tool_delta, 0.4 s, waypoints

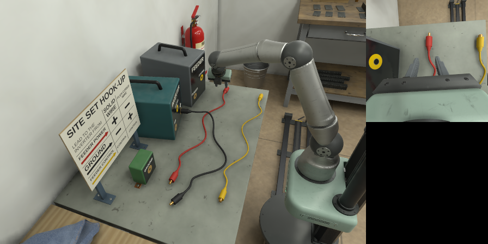R 147 762 1117, 17 89 42, 94 -2 -34, 42. Base. Camera 857, -5 67 74, 100 7 0

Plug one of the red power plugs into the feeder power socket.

R519507528496500512500 B500499500
